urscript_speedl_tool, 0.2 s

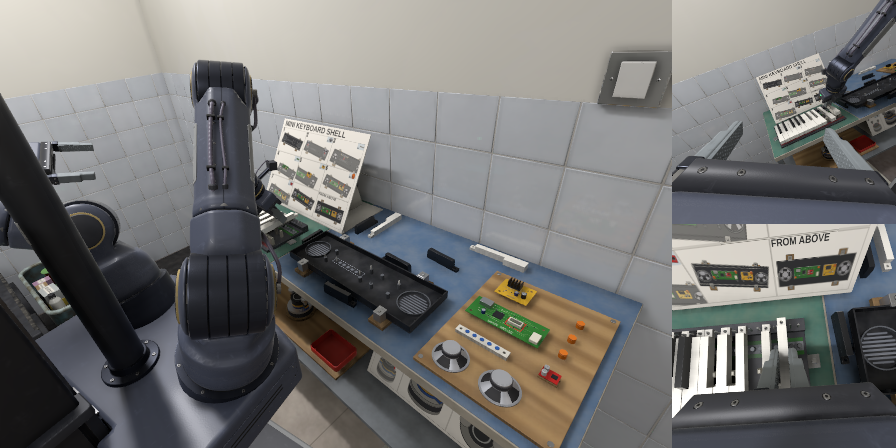R -216 490 894, 36 87 34, 68 0 -73, 12. L -667 249 848, 84 22 49, 39 38 -84, 110. Base. Camera 546, -5 51 86, 100 10 0

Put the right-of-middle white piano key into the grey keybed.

speedl(in_tool([-0.015, 0.002, 0.024, -0.02, -0.04, -0.01]), a=5) # right
rq_move(255) # right
speedl(in_tool([0.000, 0.000, 0.000, 0.00, 0.00, 0.00]), a=5) # left
rq_move(0) # left
set_base([0.000, 0.000, 0.00])
